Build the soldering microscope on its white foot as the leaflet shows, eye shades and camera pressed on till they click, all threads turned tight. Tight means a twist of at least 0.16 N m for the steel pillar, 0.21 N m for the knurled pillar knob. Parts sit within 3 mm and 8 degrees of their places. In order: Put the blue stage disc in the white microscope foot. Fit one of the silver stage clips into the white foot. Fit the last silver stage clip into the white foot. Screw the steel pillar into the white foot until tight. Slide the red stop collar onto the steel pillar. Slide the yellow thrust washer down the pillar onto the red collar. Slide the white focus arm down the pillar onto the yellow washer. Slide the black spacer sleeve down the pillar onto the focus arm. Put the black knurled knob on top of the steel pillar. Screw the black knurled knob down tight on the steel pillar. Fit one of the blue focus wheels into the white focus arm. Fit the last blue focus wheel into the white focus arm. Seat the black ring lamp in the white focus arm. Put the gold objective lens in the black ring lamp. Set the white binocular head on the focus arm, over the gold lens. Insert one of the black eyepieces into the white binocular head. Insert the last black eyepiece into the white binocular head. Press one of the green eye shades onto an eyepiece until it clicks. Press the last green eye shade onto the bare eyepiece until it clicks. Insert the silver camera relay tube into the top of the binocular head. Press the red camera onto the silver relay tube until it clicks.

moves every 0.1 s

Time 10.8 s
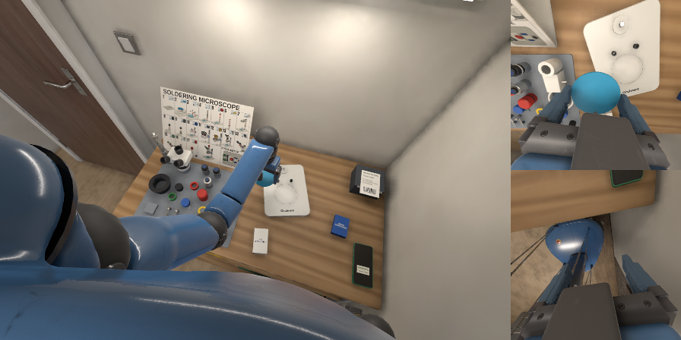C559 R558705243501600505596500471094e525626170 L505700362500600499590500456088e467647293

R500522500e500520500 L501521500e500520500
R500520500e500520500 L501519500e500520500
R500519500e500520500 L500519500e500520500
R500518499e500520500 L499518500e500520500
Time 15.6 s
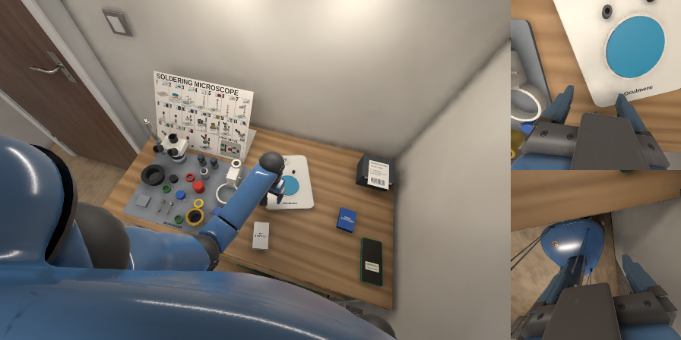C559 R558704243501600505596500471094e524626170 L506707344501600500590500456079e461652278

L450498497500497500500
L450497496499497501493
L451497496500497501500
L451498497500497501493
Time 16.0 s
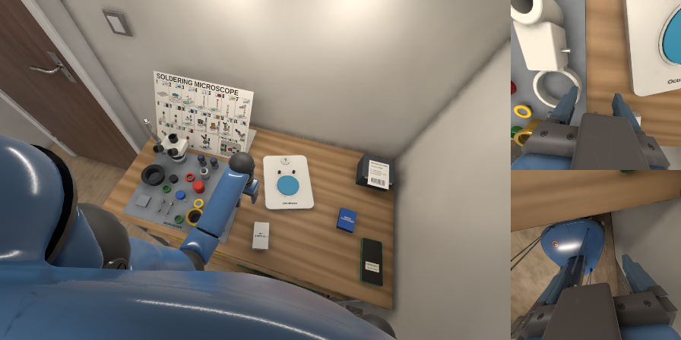C559 R558704243501600505596500471094e524626170 L484706343501600500592499461066e453654269

L450498497500497501500
L450498498500497501492
L450498498500497501500
L450497497500497500493
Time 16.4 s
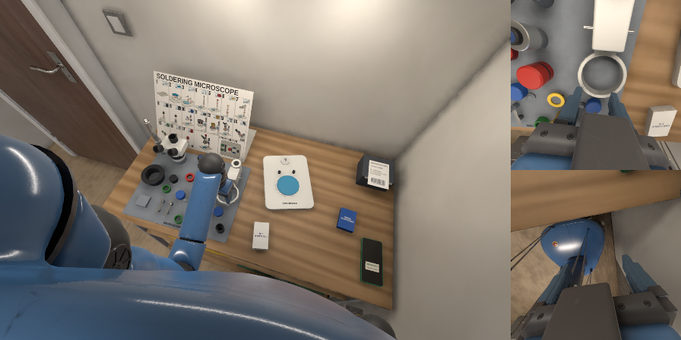C559 R558704243501600505596500471094e524626170 L462705341501600500594499465051e450655262

L450497497500497500500
L450498497500497501493
L450498497500497501500
L450497498500497501493
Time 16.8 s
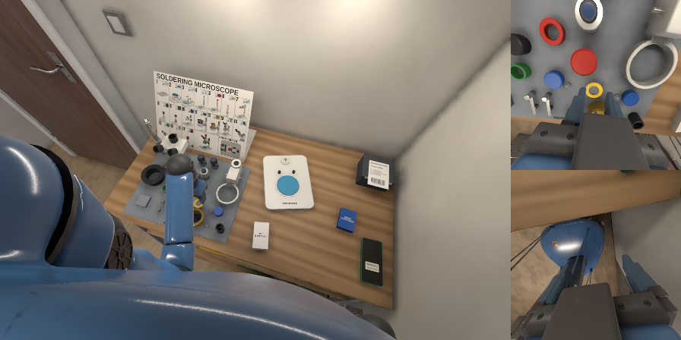C559 R558704243501600505596500471094e524626170 L440704339502600500595498469037e449655261

L450497498500497501500
L451499498500497501496
L459504498
L469508499500498502500
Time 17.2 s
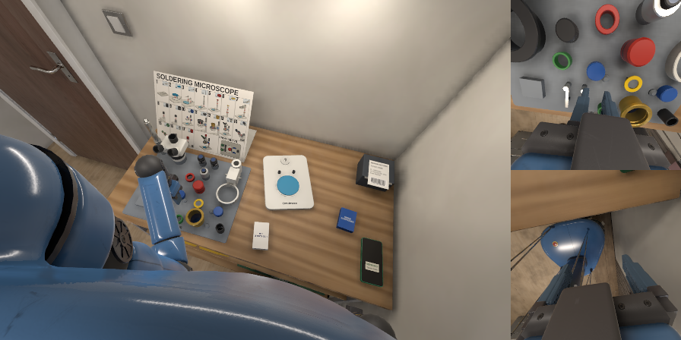C559 R558704243501600505596500471094e524626170 L419704338502600500596498473026e448654264

L483506499
L494502500
hold
L500499500500500500500
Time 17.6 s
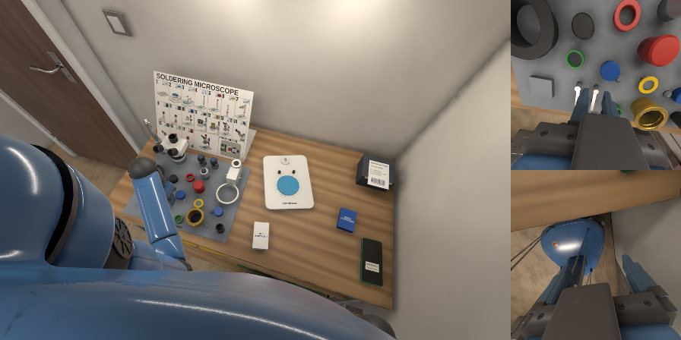C559 R558704243501600505596500471094e524626169 L415705338500600500597500474026e447654265

L500500500
L501505501
L501510502
L501511501
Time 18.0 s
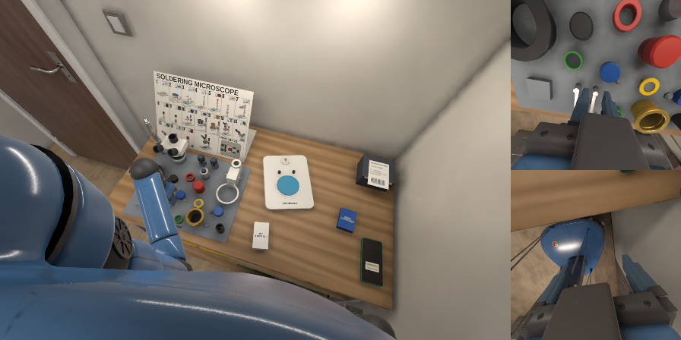C559 R558704243501600505596500471094e524626170 L415707338500600500597500474026e447654265

L500509501
L500505500
hold
hold
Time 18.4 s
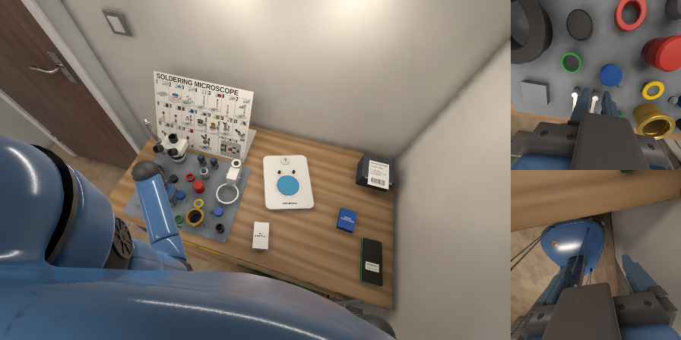C559 R558704243501600505596500471094e524626170 L415710338500600500597500474026e447654265

L500499500500500500474
hold
hold
L500500500
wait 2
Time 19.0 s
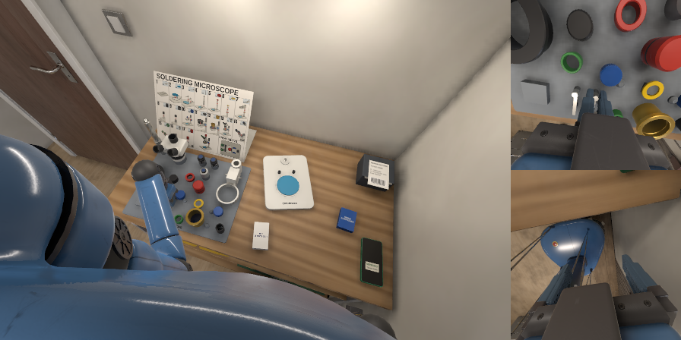C559 R558704243501600505596500471094e524626170 L415710338500600500597500474011e447654265

hold
hold
L503485501
L508472502
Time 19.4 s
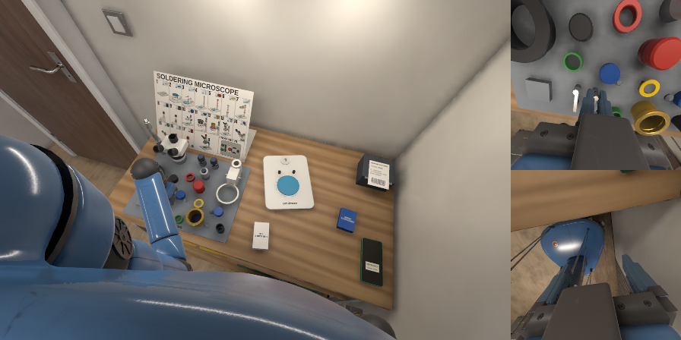C559 R558703243502600505596500471094e525626169 L416706338500600500597500474011e448654265

L525476504500497500500
L542485508500495500500
L550491510500495500500
L551494510499494499500
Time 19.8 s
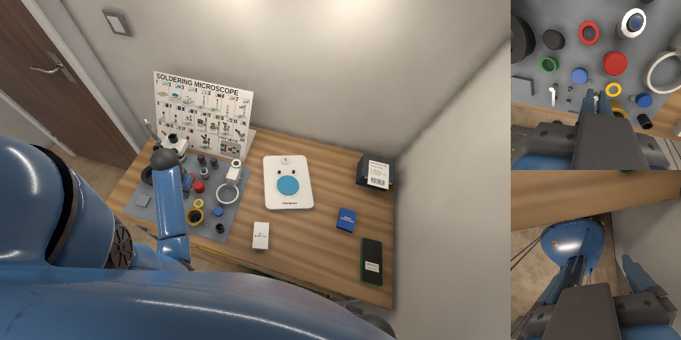C559 R558704243501600505596500471094e524626170 L434699342499600500598501481011e448654265

L551495511500494499500
L551495512500495499500
L551496513500495499500
L551497514500495499500
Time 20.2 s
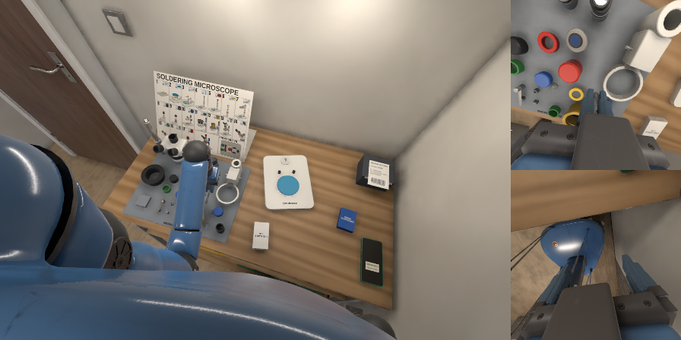C559 R558703243502600505596500471094e525626170 L456698348499600500599501489011e450654269

L551499515500495499500
L550500517500496499500
L550501519500496499500
L549502520501496499500
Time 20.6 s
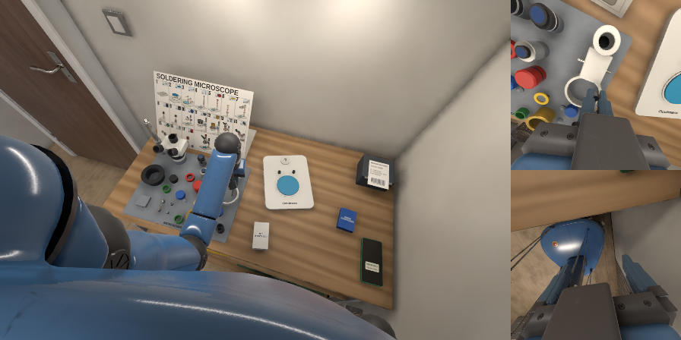C559 R558704243501600505596500471094e524626169 L478698355500600500600500496011e454653279

L549502520501497499500
L549502520500497499500
L549502520500497499500
L549502520500497500500
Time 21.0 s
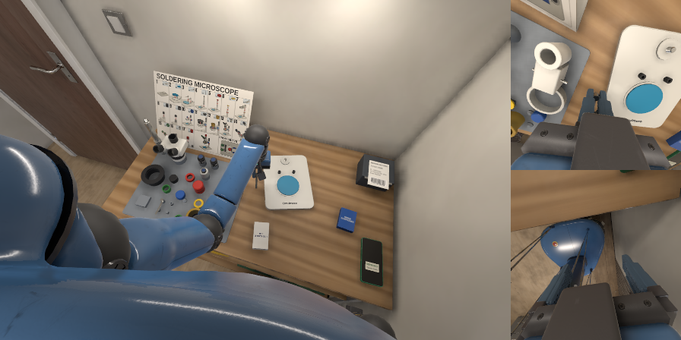C559 R558704243502600505596500471094e524626169 L500699364500600500600500500011e464648291

L548502520500497500500
L547503520501497499500
L539509517501498499500
L529513512
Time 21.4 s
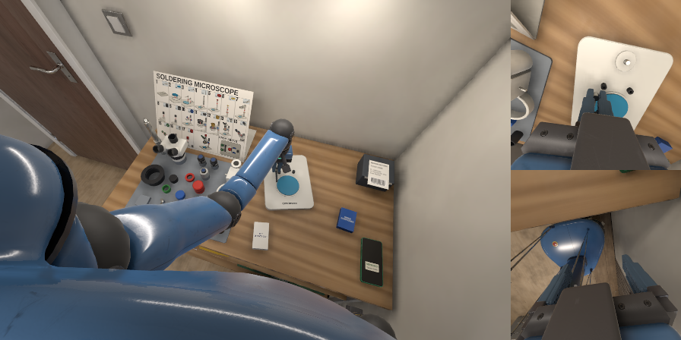C559 R558704243501600505596500471094e524626169 L518702372500600500600500504011e475640304

L516508506500499499500
L504502502
hold
hold
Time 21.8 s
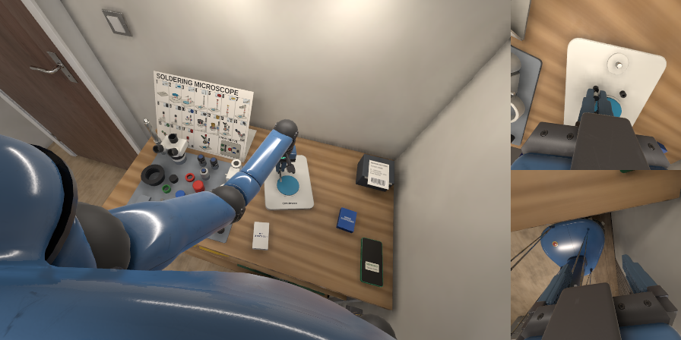C559 R558704243501600505596500471094e524626169 L521704373501600500600499505011e478637306

L500500500
hold
L501501500501500500500
L501503500
L500505500
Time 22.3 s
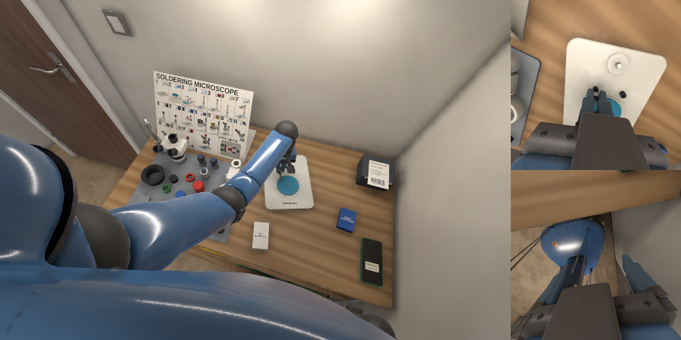C559 R558704243501600505596500471094e524626169 L521705373501600501600499505011e478637306

L500504501
L500504501
L500504500
L500506500
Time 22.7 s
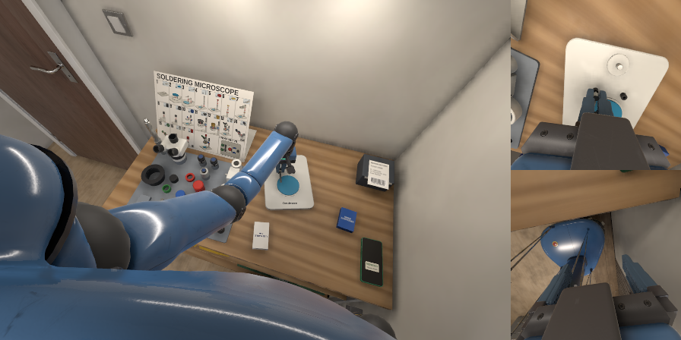C559 R558704243501600505596500471094e524626170 L521706374501600501600499505011e478637307

L500508500
L500507501
hold
L500501501501499500500
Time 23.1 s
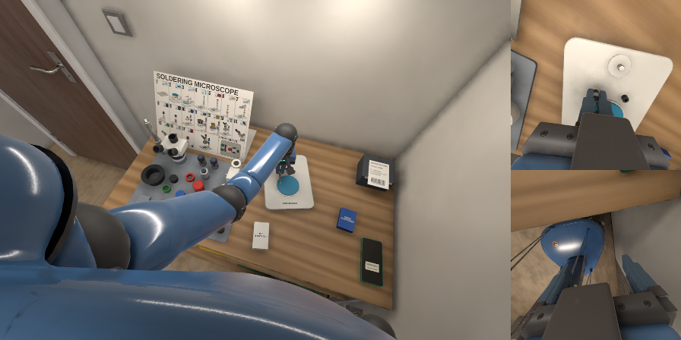C559 R558704243501600505596500471094e524626170 L521708374500600500600500505011e478637307

hold
hold
L500501501500500500511
hold
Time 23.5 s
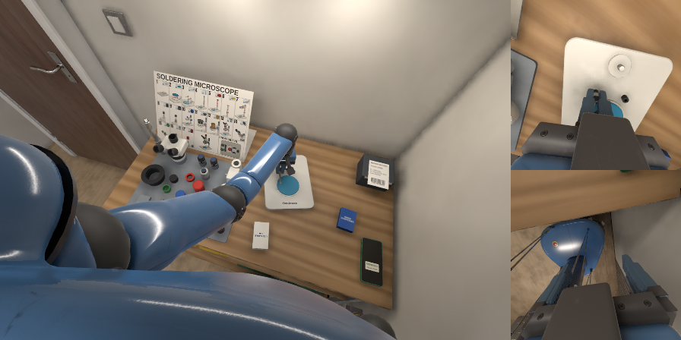C559 R558704243501600505596500471094e524626170 L521708374500600501600500505011e478637307

hold
hold
hold
L500500500
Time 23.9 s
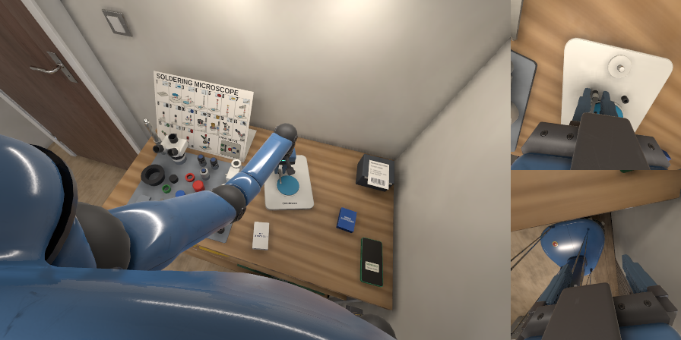C559 R558704243501600505596500471094e524626169 L521708374500600501600500505022e478637307

hold
hold
hold
L500489491
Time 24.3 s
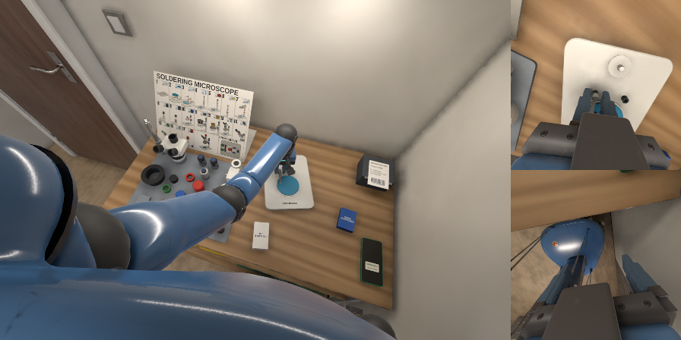C559 R558704243501600505596500471094e524626170 L521707373500600501600500505022e478637307

L498479483
L485479481501501500500
L470483482502501500500
L458489486502500500500
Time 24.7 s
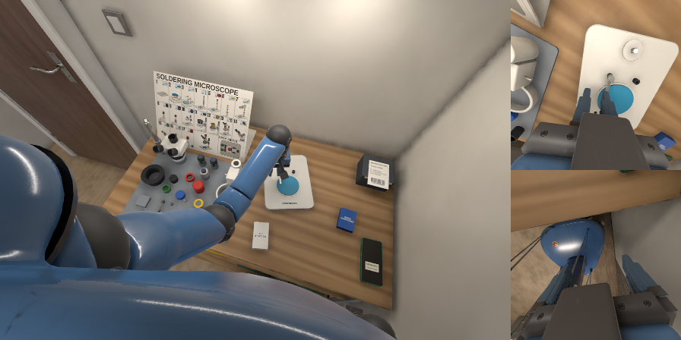C559 R558704243501600505596500471094e524626170 L512699365501600503600499504022e471644297

L451494490503501500500
L449497491503501500500
L449497491503501500500
L449496491503500500500
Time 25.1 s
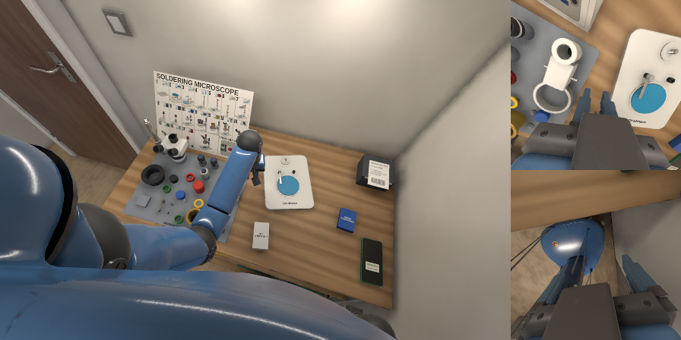C559 R558704243501600505596500471094e524626169 L490697361502600508600498503022e460651284

L449496491503500500503
L449498491502501501500
L449499490502501501500
L450499490
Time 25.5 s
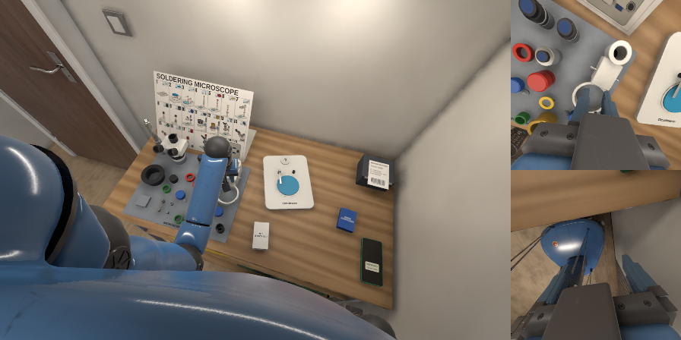C559 R558704243501600505596500471094e524626170 L467696356502599512600498502025e452654274

L450500489
L449502489499501501500
L449504488498501501500
L450504488497501501500
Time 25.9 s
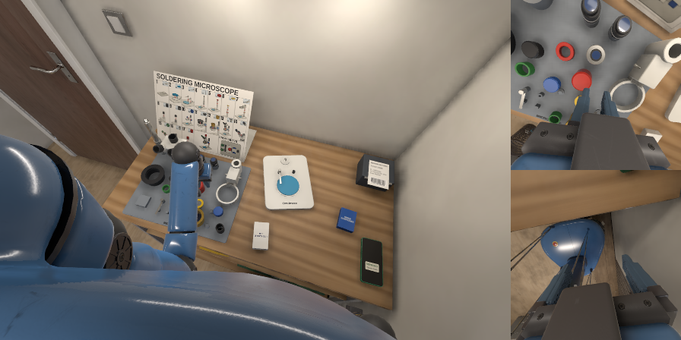C559 R558704243501600505596500471094e524626170 L445697351502599510600498501025e449654267

L450505488497501501500
L449506488496500501500
L450506487496500502500
L450506487496501502500
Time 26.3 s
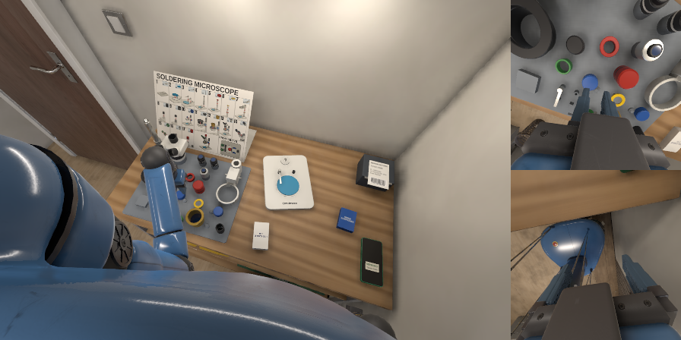C559 R558704243501600505596500471094e524626170 L423700345501600505600499500025e447654267

L451506488496501501500
L458510490497501501500
L469513493498500501500
L483509496498500501500
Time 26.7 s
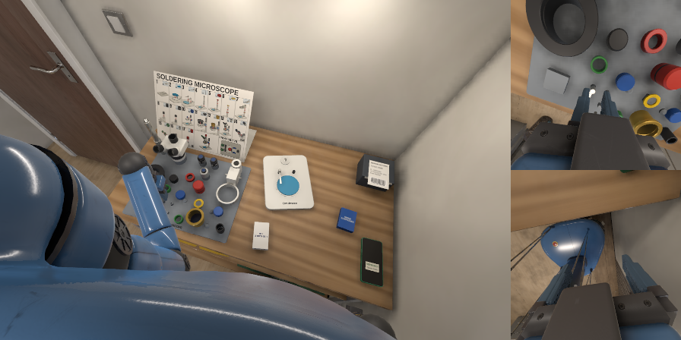C559 R558703243501600505596500471094e524626170 L407704341501600500600499499025e445654270

L494503499
hold
hold
L501506500
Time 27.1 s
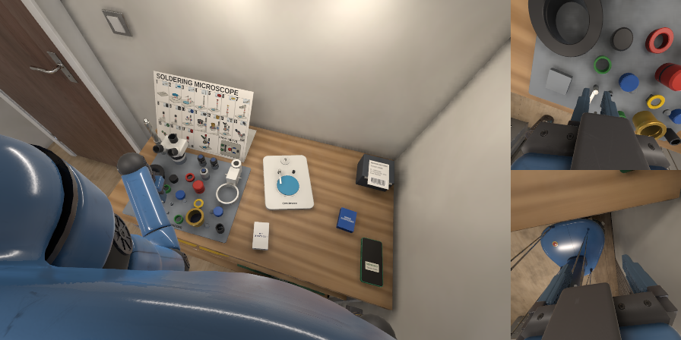C559 R558704243501600505596500471094e524626170 L406705341500600500600500499025e444654271

L501512500500499501500
L501512500
L500510500
hold
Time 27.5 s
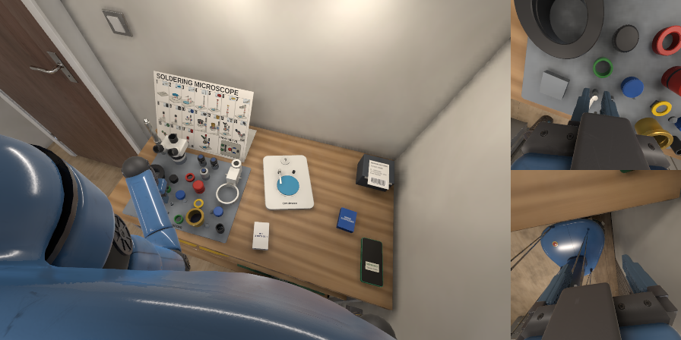C559 R558704243501600505596500471094e524626169 L406710340499600500600501500025e444654270

hold
L500500500
L500500500500500500476
hold
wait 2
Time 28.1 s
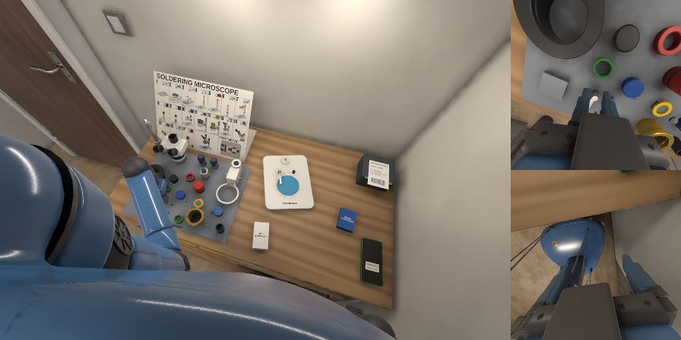C559 R558704243501600505596500471094e524626169 L406710340499600500600501500018e444654270

hold
hold
hold
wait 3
L503486500
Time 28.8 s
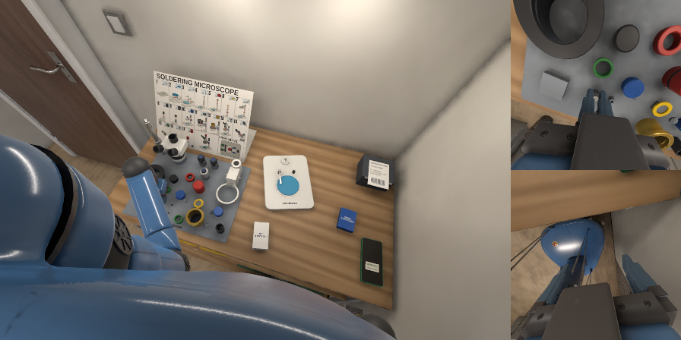C559 R558704243501600505596500471094e524626169 L406709340499600500600501500011e444654270

L508473501
L525476503500498500500
L542486506500495500500
L550492508500495500500
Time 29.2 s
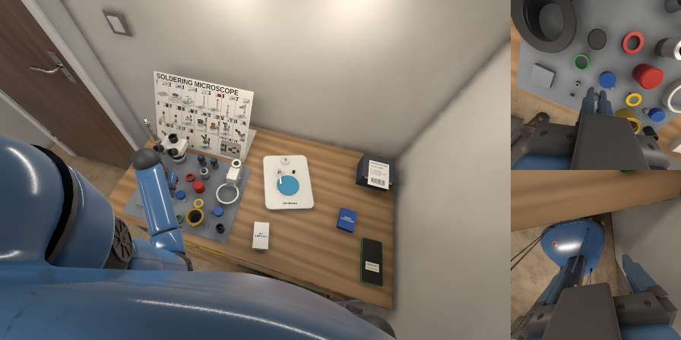C559 R558704243502600505596500471094e524626170 L420700343498600500600502505011e446654269

L551495509500495499500
L551496508500495499500
L551496508500495499500
L551497509500495499500
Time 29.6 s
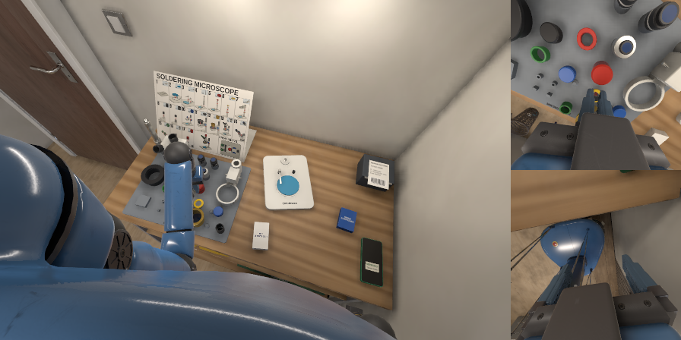C559 R558704243502600505596500471094e525626169 L442698347498600500599502512011e449654268

L551497510500495499500
L551498511500496499500
L551499512500496499500
L551500513500496499500
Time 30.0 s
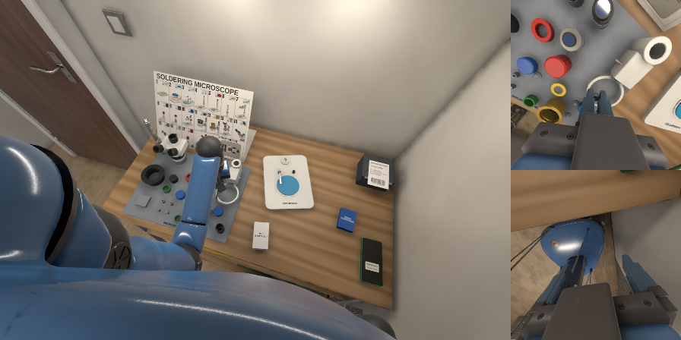C559 R558704243501600505596500471094e524626170 L465698352499600500598501519011e451654274

L551501514500497499500
L550501515500497499500
L550502516500497500500
L550503516501498500500
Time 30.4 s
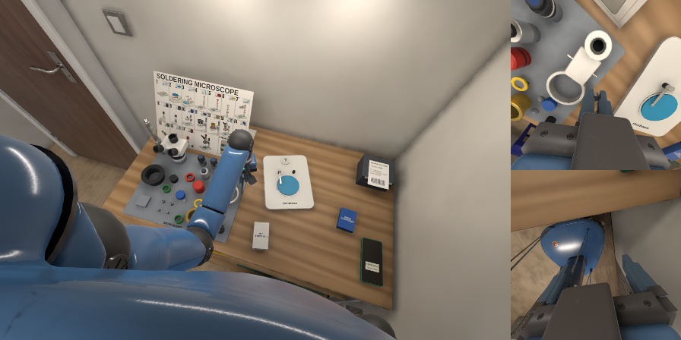C559 R558703243502600505596500471094e524626169 L487699359498600500597502523011e458651284

L550502516501498499500
L549502515500497499500
L549502515500497499500
L550502516500498499500
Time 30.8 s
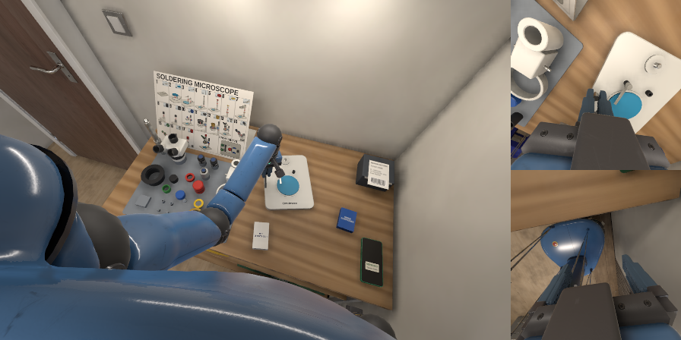C559 R558704243502600505596500471094e524626169 L509700365499600500596501527011e468646295

L550502516500498499500
L550502516501497500500
L548503515501497500500
L540508513
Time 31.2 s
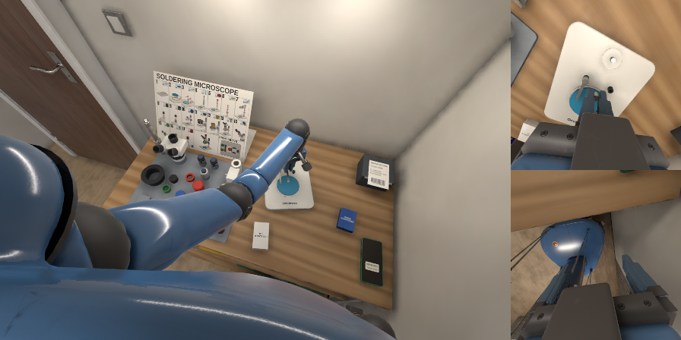C559 R558704243501600505596500471094e524626169 L530701372498600500595502530011e482635307

L529513510500499499500
L515509505
L504502502
hold
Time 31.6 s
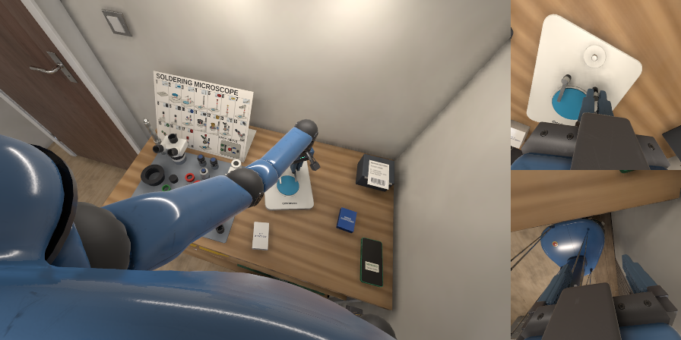C559 R558704243501600505596500471094e524626169 L536705374499600500595501531011e489627313

L499500500
hold
L500501500
L499501499500499499500
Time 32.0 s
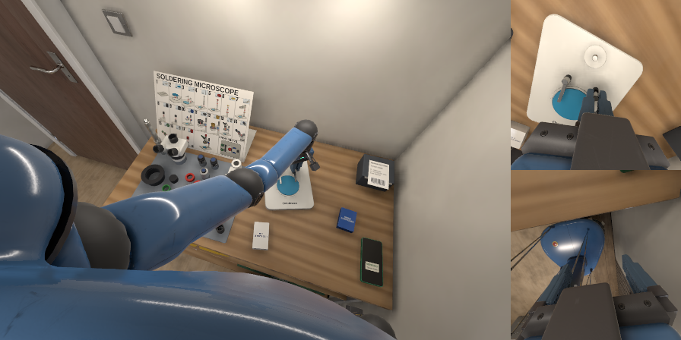C559 R558704243501600505596500471094e524626169 L536705374499600500595501531011e489627313

L499502499
L499504499
L500504500
L500505500
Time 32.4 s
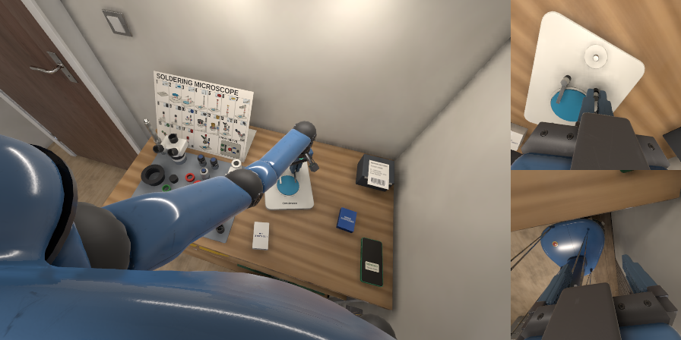C559 R558704243501600505596500471094e524626170 L536707374500600500595500532011e489627313

L500505500
L500504501
hold
L499501500
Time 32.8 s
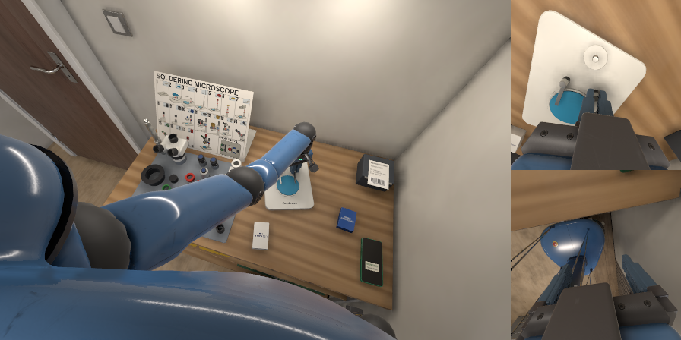C559 R558704243501600505596500471094e524626170 L536708374500600500595500532011e490626314

hold
hold
L499501500500500500510
hold
hold
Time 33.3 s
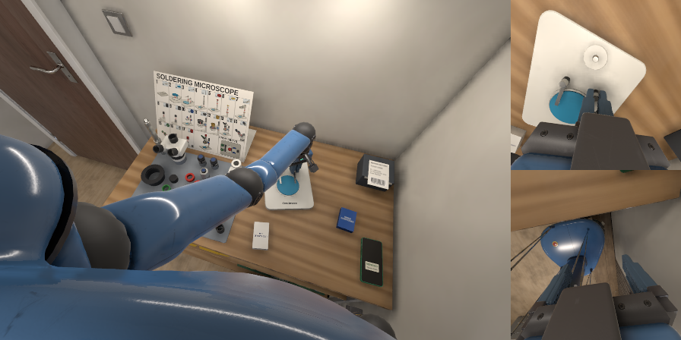C559 R558704243501600505596500471094e524626170 L536708374500600500595500532011e489627313

hold
hold
hold
hold
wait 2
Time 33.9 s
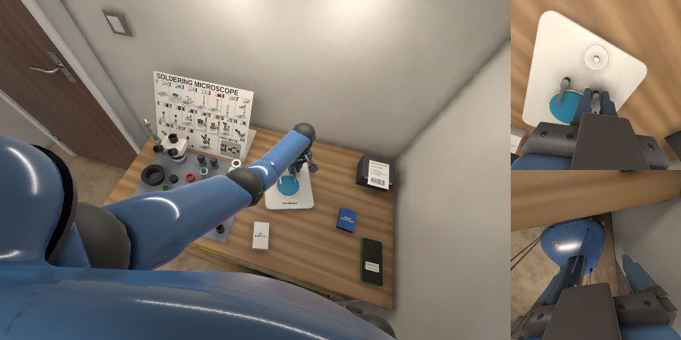C559 R558704243501600505596500471094e524626170 L536708374500600500595500532021e489627313

L498488509
L493477517
L481474519501495499500
L469477516502490499503
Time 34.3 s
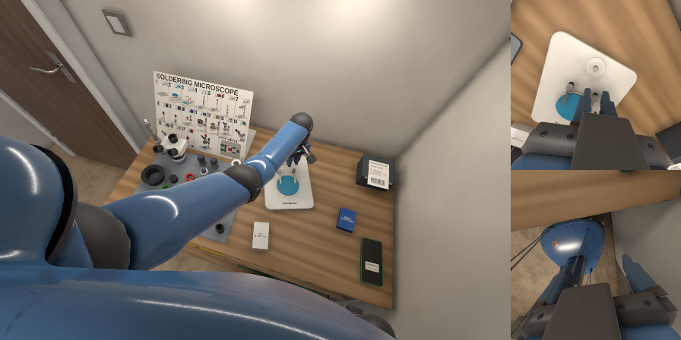C559 R558704243501600505596500471094e524626169 L531700380501600501594499535021e486627315

L459479512503486499500
L453481510503483498500
L451483509503482498500
L452483508504482498505
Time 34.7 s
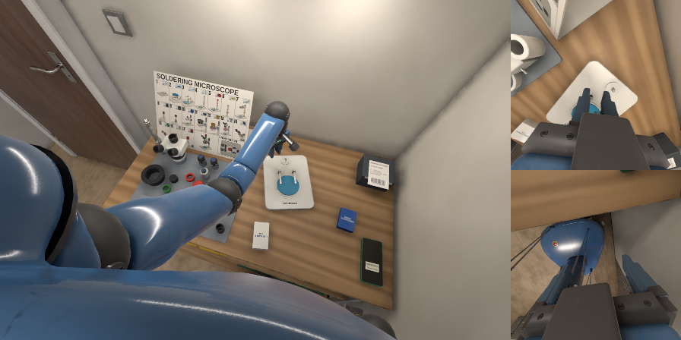C559 R558703243501600505596500471094e524626170 L512691385503600506583494556024e474636310

L452483508504483499500
L451483509503483499500
L452483509503482498500
L452483509503482498500
